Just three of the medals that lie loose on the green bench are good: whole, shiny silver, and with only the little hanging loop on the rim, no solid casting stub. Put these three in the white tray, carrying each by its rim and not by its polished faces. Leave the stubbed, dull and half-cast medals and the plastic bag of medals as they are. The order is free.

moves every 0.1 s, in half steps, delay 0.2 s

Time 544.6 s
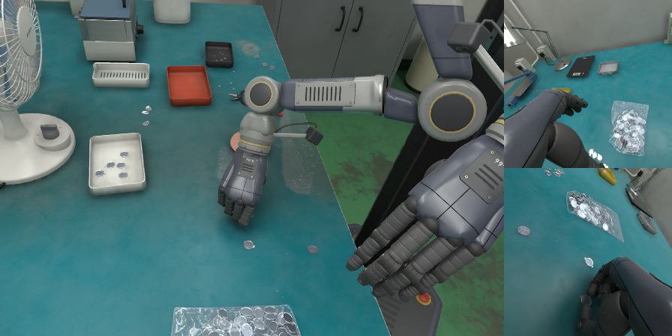C544 R508653374500600500474500404005t518532606i518560607m507544573r490540565l479539559e581582379 L540582315479597513569505572096t515512623i521394624m504394625r487393622l472396602e619589348

R499484503500498500500m500500497r500500497l501500498
R488468508500496500500t500504498m500500497r500500497l500500498
R470456516500492500500t500502498i500497499m500500497r500500497l500500498
R442454528500486500500t500501498m500500497l500500498
R422460537498482501500r500501499l500501499
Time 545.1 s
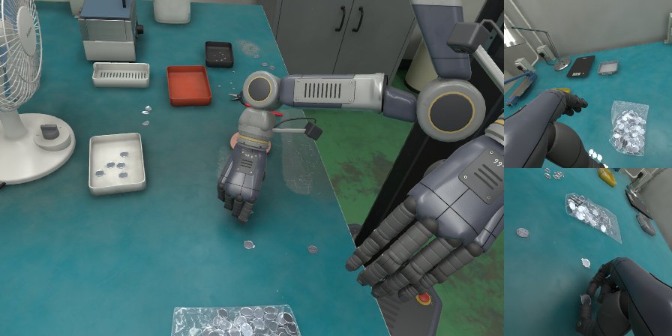C544 R506649375500600500476500403005t518532607i518560607m507544568r490540561l479540555e578584381 L540582315479597513569505572096t515512623i521394624m504394625r487393622l472396602e619589348

R439478531498486501500t500501499l500501499
R466492521500492500500t500502499i501496498r500502499
R475496512498494501500t500503499l500501499
R477496511499494503500i501495497m500501498r499501498l500501499e475518578
R475498512500494504500i501496498r499501498l500501499e473514628
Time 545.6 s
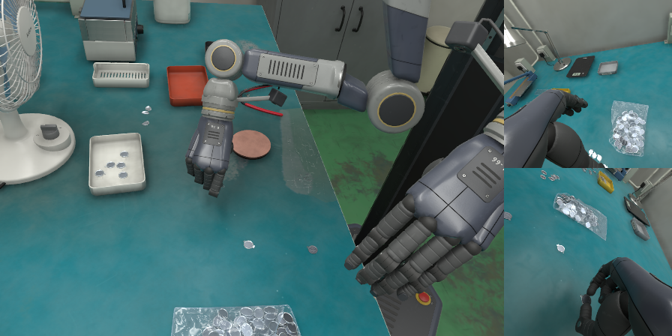C544 R491642382500600500488500401005t518532606i518560608m507544566r490542559l479541553e564595401 L540581315480597513569505572096t515512623i521394624m504394625r487393622l472396602e619589348

R479500512500494500500t500502498m500500499
R486504518498494496500t500501499m500500501r500500501l501499500
R471496514497492499500t500502498i500496498
R449498524498488501500t500501499i500497499m500500501
R429498532499484503500t500502499l500500501
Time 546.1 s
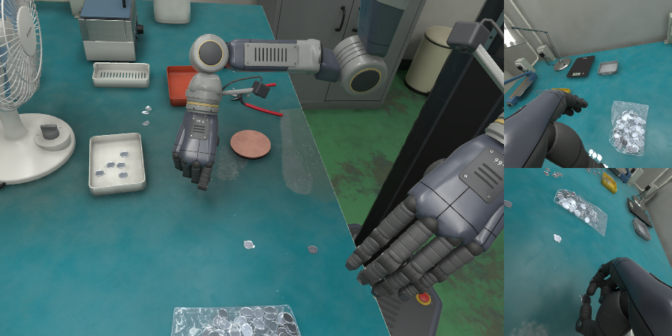C544 R485642386501600500494500400005t518532607i519560608m507545565r490542558l479541552e554595434 L540581315479597513569505572096t515512623i521394624m504394625r487393622l472396602e619589348

R415498540499480503500t500502498i501496498
R407498547498478501500t500503498i501495497r500500499l500501500
R405498547500478500500m500500499l500501499
R406498545501478502500t500504498i501494497m500500498r500501498l500501498
R422506537499480503500
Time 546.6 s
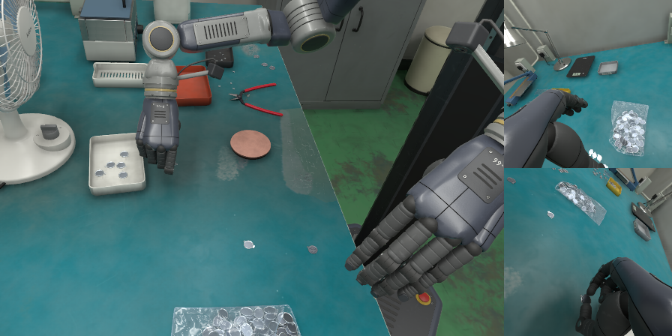C544 R463642396501600500512500401005t518532607i518560608m507545565r490542558l478541553e523581449 L540581315479597513569505572096t515512623i521394624m504394625r487393622l472396602e619589348

R443516529498486501500
R469528519500492500500
R489536510501496502500t500502498i501496498
R500534504t500501499i501497499m500500501r500500501l501499501
R504526503m500500502r500499501
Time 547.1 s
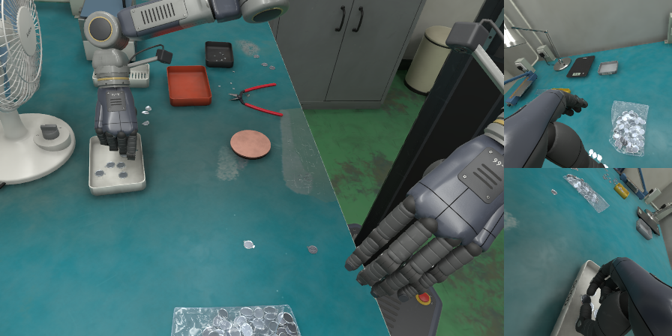C544 R446647404501600500526499403005t518532607i518560608m507545563r490543556l478542551e505571441 L540582315480597513569505572096t515512623i521394624m504394625r487393622l472396602e619590348

R505516502i500499499m500500501
R504508500t500499500i499500500m500500499r500500499l500501499
Rt500498500i499502500r500501499
Rt500496501i500503500
Rt500497500i500504500
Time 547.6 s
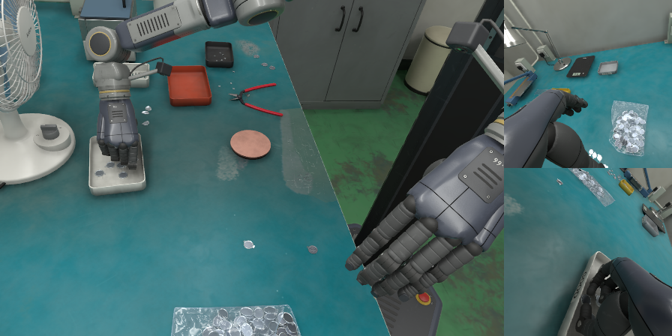C544 R446652404500600500526500403006t518532606i518560608m507545564r490542557l478542551e504571439 L540582315480597513569505572096t515512623i521394624m504394625r487393622l472396602e619590348

hold
R503498501i500502500m500500502r500499502l500499501
Rm500499505l500498504
Rm500499505
Rr500500502l501499502
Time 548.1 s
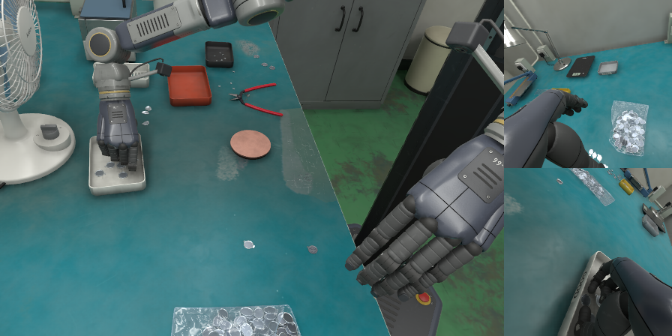C544 R446652404500600500526500403011t518528607i518564608m507544564r490542557l478541552e504571439 L540582315480597513569505572096t515512623i521394624m504394625r487393622l472396602e619590348

Rl501500501
R504496500r500500502
Rr500499501
Rm500500502r500499503l500500502
Rm500500504r500498503
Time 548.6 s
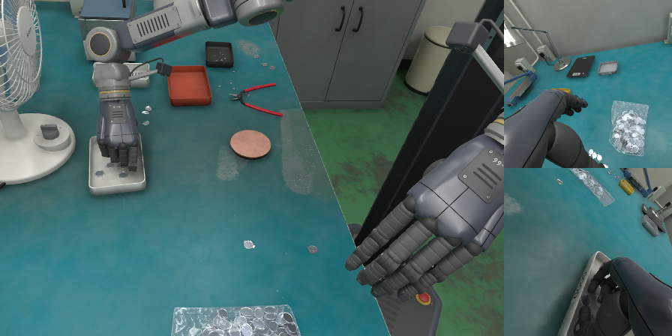C544 R446652404500600500526500403011t518528606i518565608m507543569r490542560l479540555e505571439 L540582315480597513569505572096t515512623i521394624m504394625r487393622l472396602e619590348

Rm500500504r500499503
Rm500500503r500500502l500500502
R503494501r500500502
R503486501r500500502
R503472501l500499501
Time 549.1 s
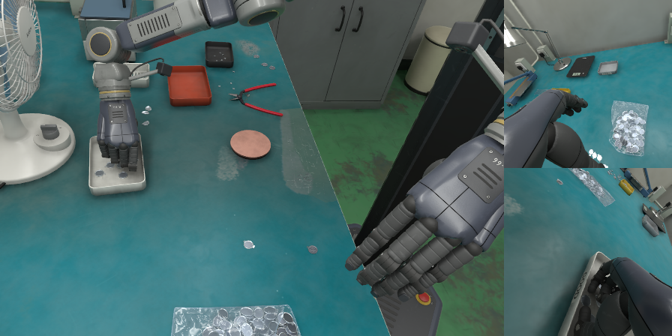C544 R446652404500600500526500403011t518528606i518565608m507543573r490540565l478540558e505571439 L540582315480597513569505572096t515512623i521394624m504394625r487393622l472396602e619590348

R504458500l501499501
R503448501m500500501e513502518
R503442501t499494501i499506500
R503440501t498490501i498511500
R503442501
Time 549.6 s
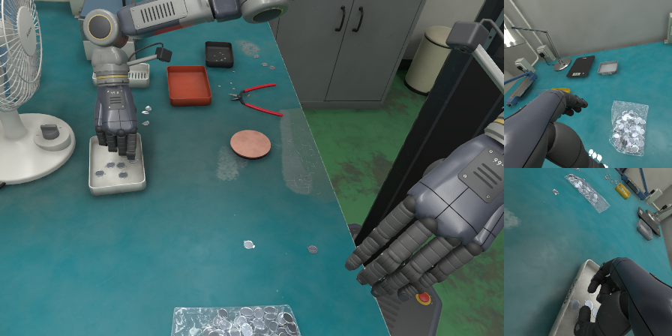C544 R446640404500600500526500403013t518527607i518566608m507543574r490540566l479539559e508572445 L540581315480597513569505572096t515512623i521394624m504394625r487393622l472396602e619590348

R503442501t499496499
R503444501i500501500
R504450500
R503458501
R503474501
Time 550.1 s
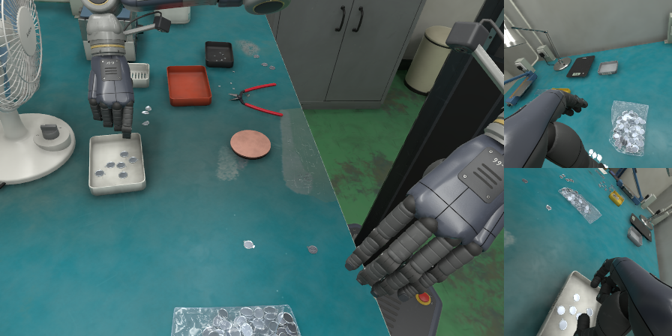C544 R446626404500600500526500403026t516519606i516576608m507543574r490540566l479539559e509569450 L540582315480597513569505572096t515512623i521394624m504394625r487393622l472396602e619590348

R503488501
hold
hold
hold
hold
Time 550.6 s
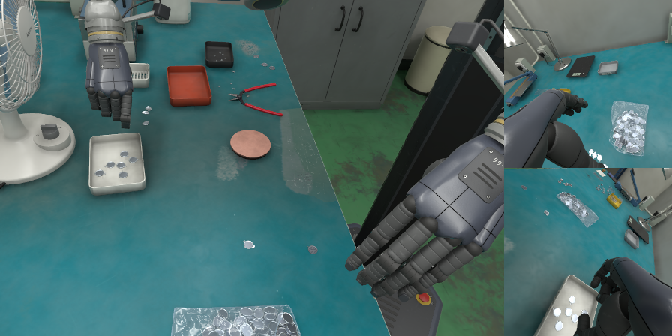C544 R446622404500600500526500403026t516519606i516576608m507543574r490540566l479539559e508568451 L540582315480597513569505572096t515512623i521394624m504394625r487393622l472396602e619590348

hold
hold
hold
hold
hold
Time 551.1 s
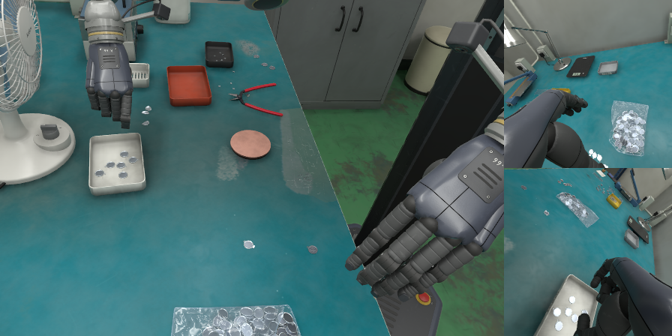C544 R446622404500600500526500403026t516519606i516576608m507543574r490540566l479539559e508568451 L540582315480597513569505572096t515512623i521394624m504394625r487393622l472396602e619590348

done
